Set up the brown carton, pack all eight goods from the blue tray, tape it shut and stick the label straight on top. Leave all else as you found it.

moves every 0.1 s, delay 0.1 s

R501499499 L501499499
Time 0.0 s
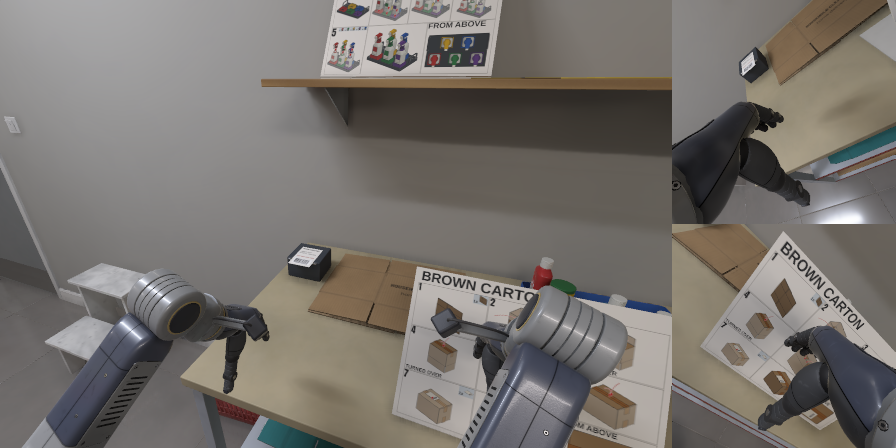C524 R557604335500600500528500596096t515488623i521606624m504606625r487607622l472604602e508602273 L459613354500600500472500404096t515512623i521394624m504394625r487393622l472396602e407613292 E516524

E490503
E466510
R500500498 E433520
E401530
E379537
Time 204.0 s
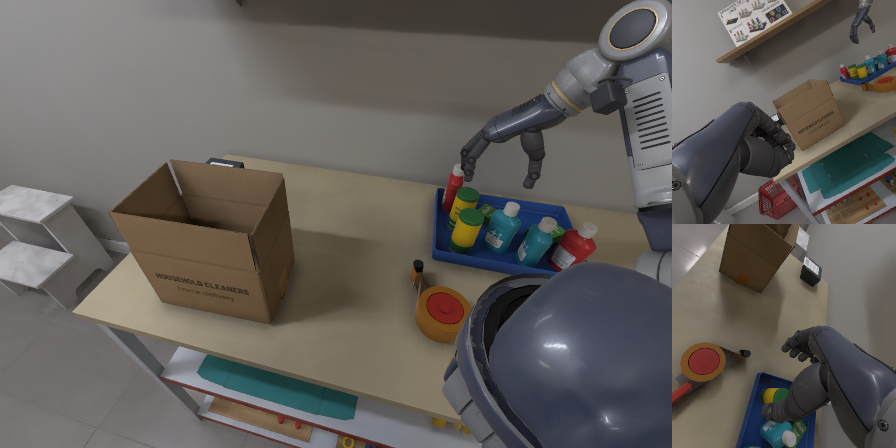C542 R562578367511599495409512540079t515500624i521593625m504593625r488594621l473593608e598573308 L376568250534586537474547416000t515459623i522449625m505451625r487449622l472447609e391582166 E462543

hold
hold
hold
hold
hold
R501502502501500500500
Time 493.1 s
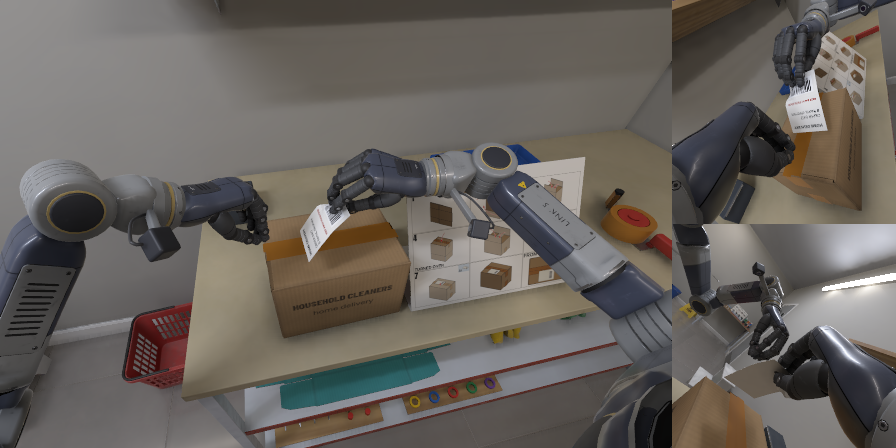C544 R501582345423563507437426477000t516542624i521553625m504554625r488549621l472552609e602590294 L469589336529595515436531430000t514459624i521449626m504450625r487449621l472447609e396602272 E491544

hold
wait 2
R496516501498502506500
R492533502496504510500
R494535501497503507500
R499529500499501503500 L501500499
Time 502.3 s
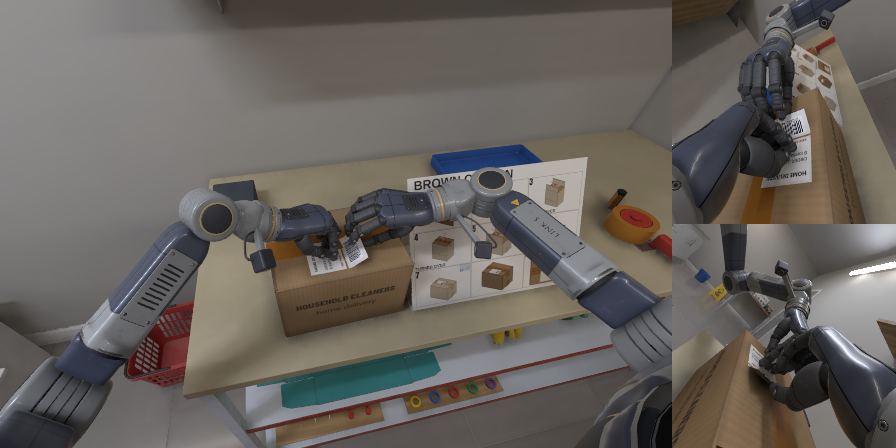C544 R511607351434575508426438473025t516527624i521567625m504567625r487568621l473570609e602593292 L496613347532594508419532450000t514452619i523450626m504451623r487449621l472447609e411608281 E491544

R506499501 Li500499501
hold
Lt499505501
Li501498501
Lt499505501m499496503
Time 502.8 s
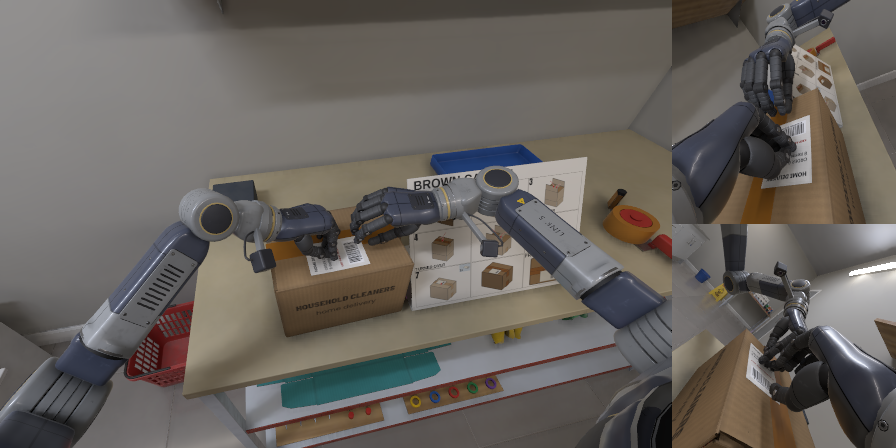C544 R514607351434575508426438473025t515527624i521567625m504567625r487568621l473570609e603592292 L496613347532594508419532450000t514454620i523450626m503452623r487449621l472447609e411608281 E491544

Lt498505501
Rm500498500r500499500l500498500 Lt498505501
R504499501t500504500i500497500m500495500r500496500l500495500
R511498503m500496500 Li499501500
R525491504i500496500r500497500 Li499502499
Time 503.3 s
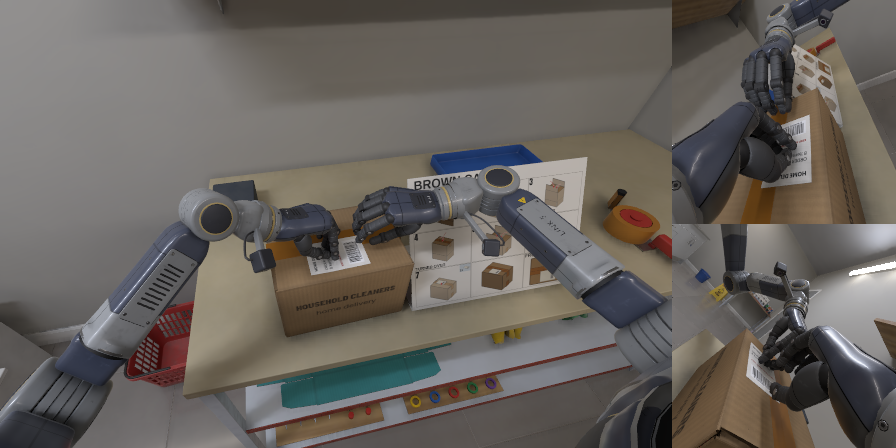C544 R515606352434575508426438473021t515529624i521565625m504564625r487565621l472566609e603592292 L496613347532594508419532450000t514458620i524448626m503451624r487449621l472447609e411608281 E491544

R539482504t500504499i499498500m500498499 Lt499492497i498507498m500500501
R545474501t499499500i500501500m500499500 L496505505t501481491i498512495m500503499
R545469497t500503500i500499500m500499500 L494503512t500489496i499505498m500501500
R543467494t501511497i500494498m500497499 L504502514t499500500i499499500m500499501
R541466493t500499500i500501500m500501500 L519502511t499505501i499496501m500498502
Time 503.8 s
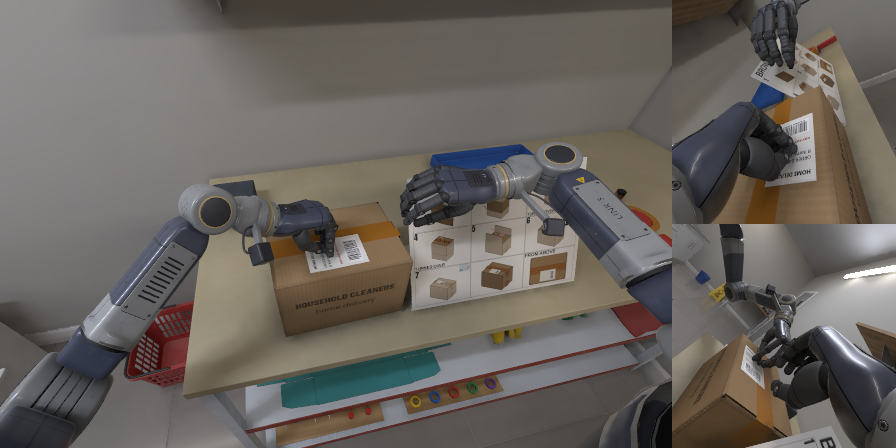C544 R537594352434575508426438473015t515532624i521563625m504561625r487563621l472565609e609585288 L495613350532595508419531450000t513454619i524453625m503451624r487449621l472447609e411607282 E491544

R541466492t499496501i500501501 L530502508t499504501
R542466492t499494502 L534502506e517491517
R530476493 L527502492
R511490496 L515502474
L495502471i499501500
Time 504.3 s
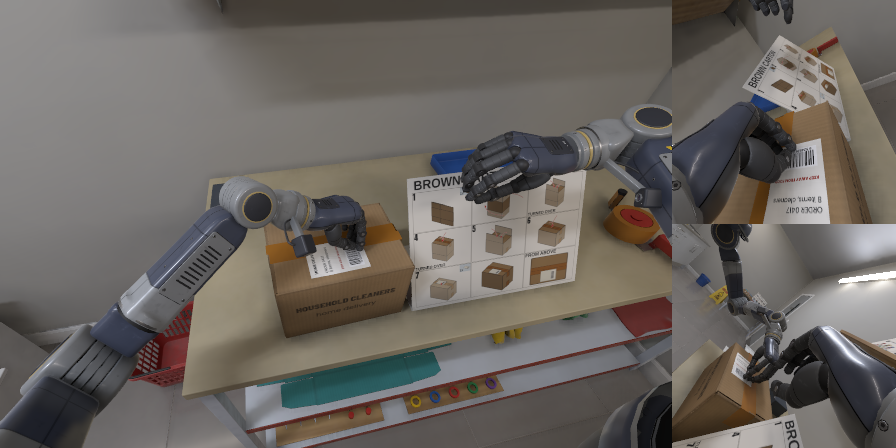C544 R556579349434575508426438473016t515531624i521562626m504562625r487563621l472565609e615576282 L508612352531595508419531450000t513458620i523450625m503451624r487449621l472447609e418603289 E491544

L474502480t499499500i499502500
R498500499 L463502487t502485494i498510496m501505498
L460502489t505472487i498517492m502510495e480507479
L461502490t506471484i497517491m502511494
L464502491t505481491i499511495m501509496
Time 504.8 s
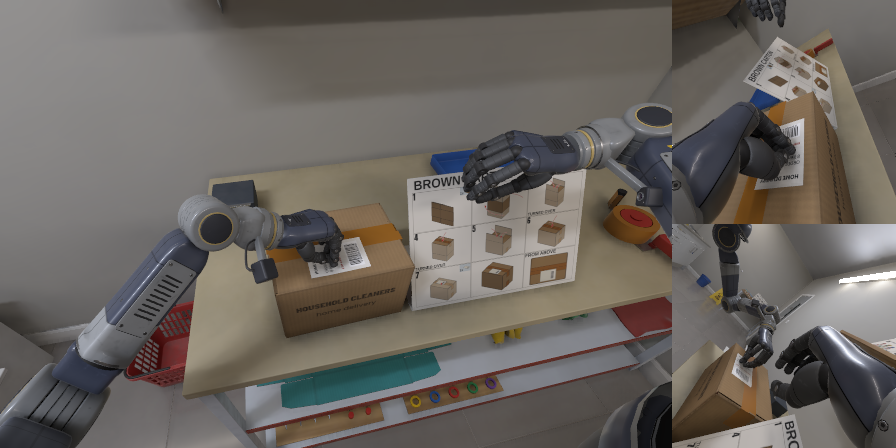C544 R557578349434575508426438473016t515531624i521562626m504562625r487563621l472565609e615575283 L495612342532594508419532450000t510452619i519454624m502447626r487449621l472447609e411609279 E491544

L472502504t504490495i502505498m502508497
L481502523t503499499i503500500m502506498
L499502526t502507502i503496502m502503499
L517504517
L519503507
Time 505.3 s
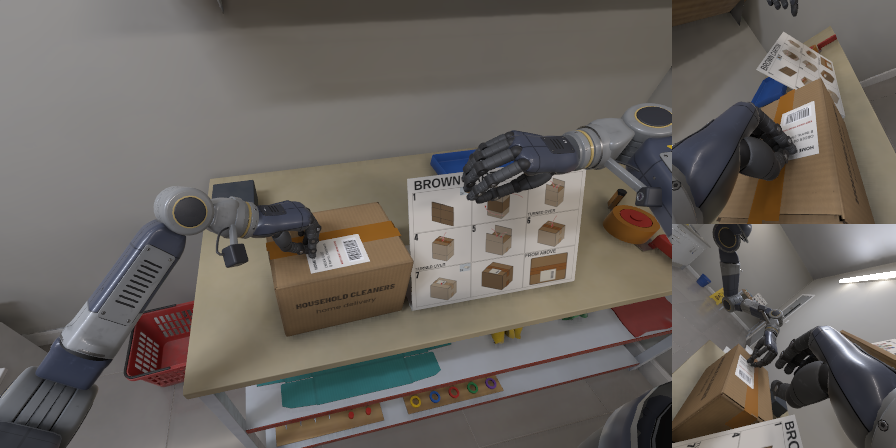C544 R557578349434575508426438473016t515531624i521562626m504562625r487563621l472565609e615575283 L488612349532594508419531450000t511454620i522453624m503449625r487449621l472447609e408608278 E491544

Lt500503501
R499499498
hold
Lt500502500
L500500499m500499501
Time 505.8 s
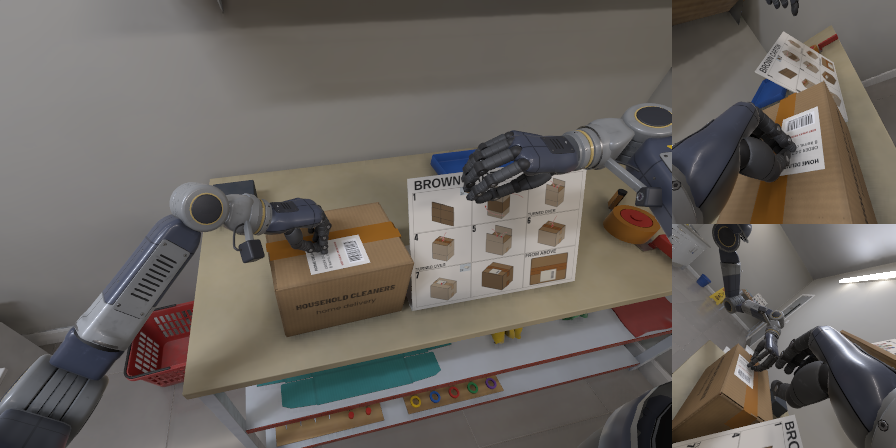C544 R556578349434575508426438473016t515531624i521562626m504562625r487563621l472565609e615575283 L492612350532595508419531450000t512457620i522451625m503450624r487449621l472447609e410607281 E491544

L500483499e496488508
L498462497t500502501m499499501
L487456489t500508502i500495502m499494501r500494501l499494501
L476461480t500521503i502482503m500482502r499481502l498482501
L470464476t501528502i501472502m500477501r500478501l499477501
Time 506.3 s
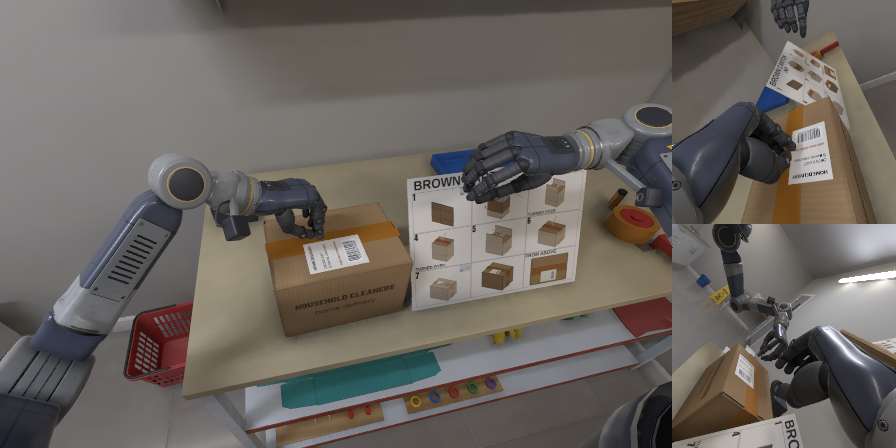C544 R556579348434575508426438473016t515531624i521562626m504562625r487563621l472565609e615575282 L488598347531595507419531450001t512462621i523447626m502445626r487445622l472443610e407601284 E491544

L469465475t501523501i500476500m501478499r500478499l501479499
L469466476t501512500i498485498l502487499e480485493
L471467478i498493498m501494499l501493499
L481479485t501500501
L493492493i499499499
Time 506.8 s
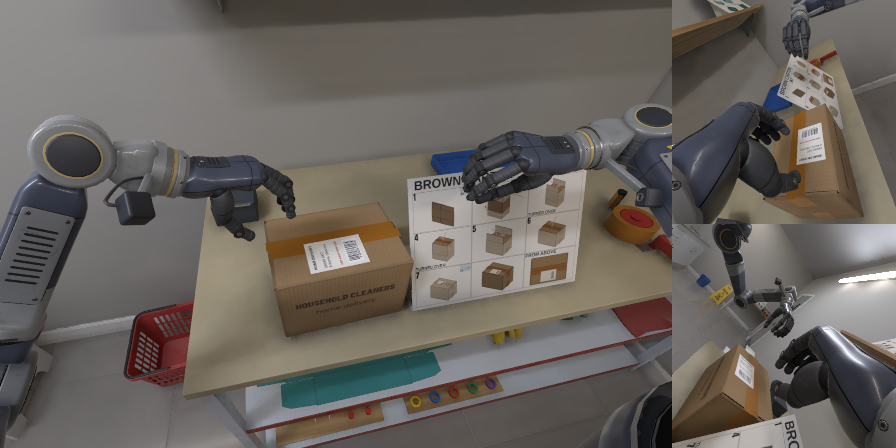C544 R556579349434575508426438473016t515531624i521562626m504562625r487563621l472565609e615576282 L473580335532594508419531450053t513488623i522420627m503420626r487419621l472417610e397594280 E491544

Lt501499501i500500499
hold
R501499498t500497500i500503500m500503500r500503500l500503500 L499500498t501502501i500497500m501497500r500497500l500497500
R507495489t500488500i500512500m500512500r500511500l500511500 L491496489t501505501i500495500m501495500r500495500l501497500
R514491479t500481500i500519500m500519500r500517500l501514500 L482492479l501497500
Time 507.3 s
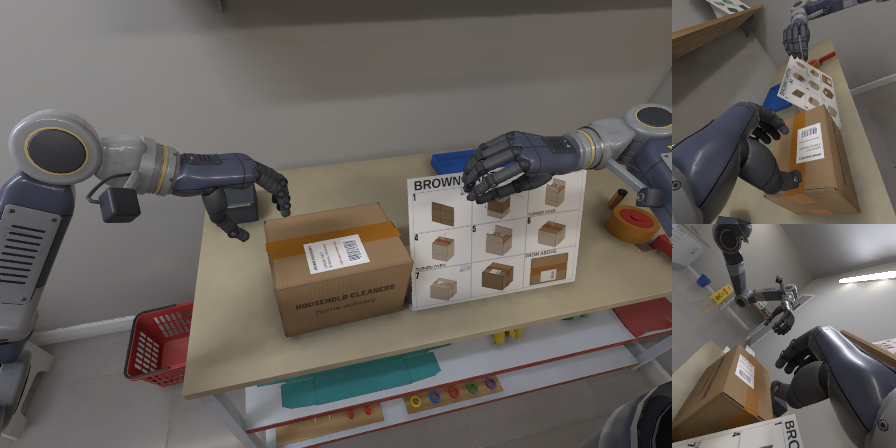C544 R557578348434575508426438473020t515529624i521564626m504564625r487565621l472567609e615575282 L472579334532595507419531450056t514489624i521418626m504418626r487417621l472415610e396593280 E491544

R517490473t500481500i500519500m500519500r500515501l500519500 L478490474l500498500
R518490473r500512500 L478490473
R518490474 L478490475
R518490476 L479491477
R511494485 L486494485e492498490
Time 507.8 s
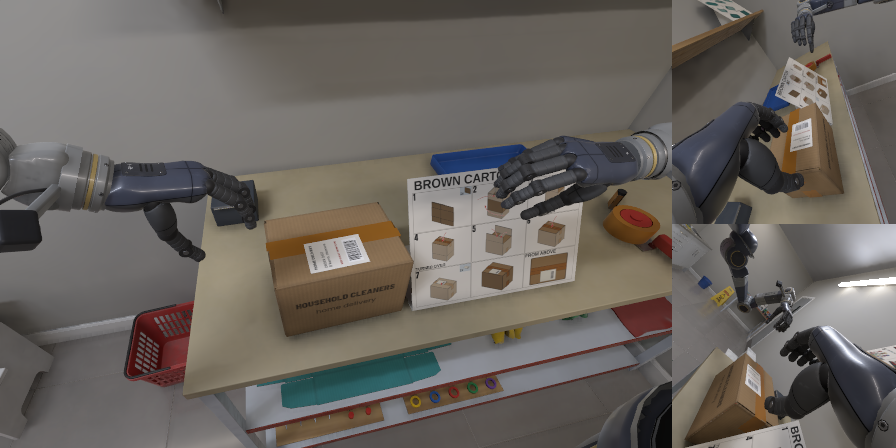C544 R567573335434575508426438473062t515509624i521585626m504586625r487585622l472588609e620575271 L460574321532594508419531450062t515492625i521415626m504415626r487414621l472412610e391595273 E491544

R503498494 L494498494
hold
hold
hold
hold
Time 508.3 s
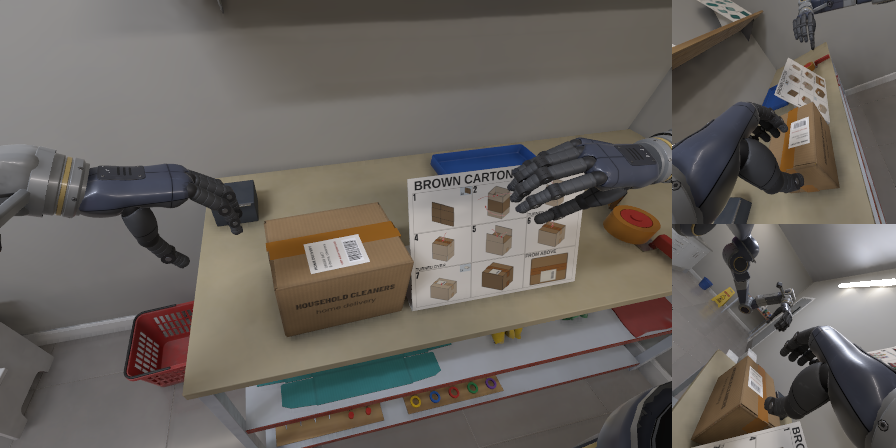C544 R569572333434575508426438473062t515508624i521585626m504586625r487586621l472588609e620575268 L458573319532595507419531450062t515492625i521415626m504415626r487414621l472412610e389594270 E491544

hold
hold
hold
hold
hold
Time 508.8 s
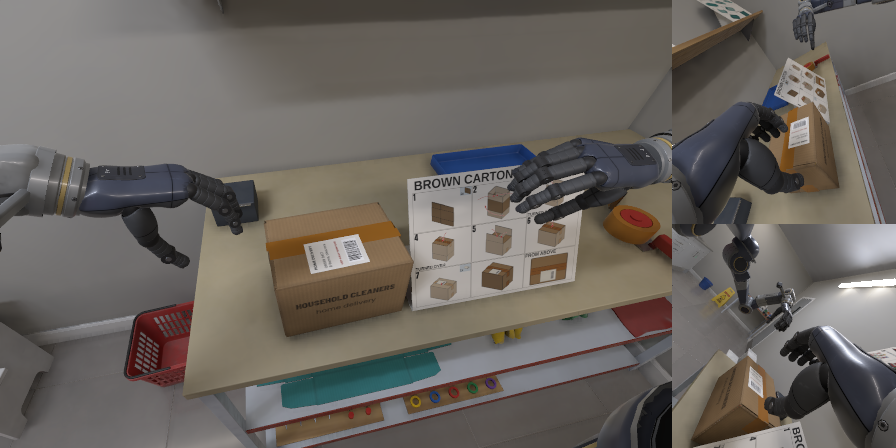C544 R569572332434575508426438473062t515508624i521585626m504586625r487586621l472588609e620575268 L458573319532595507419531450062t515492625i521415626m504415626r487414621l472412610e389594270 E491544

hold
hold
hold
hold
hold
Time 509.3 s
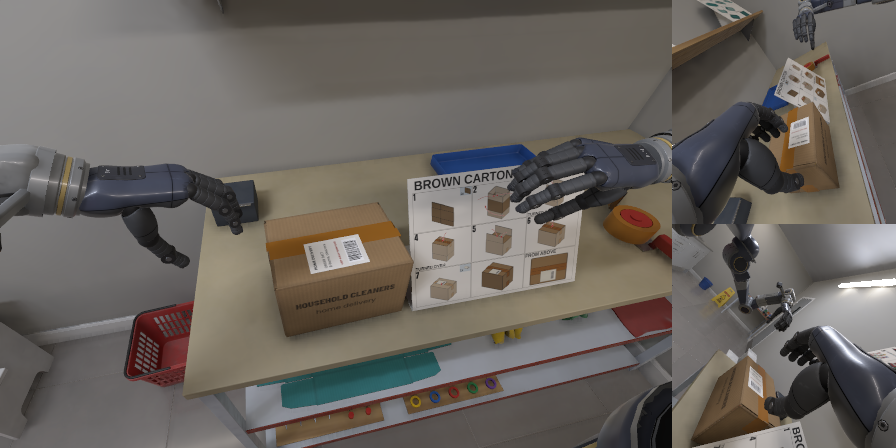C544 R569572333434575508426438473062t515508624i521585626m504586625r487586621l472588609e620575268 L458573319532595507419531450062t515492625i521415626m504415626r487414621l472412610e389594270 E491544

done
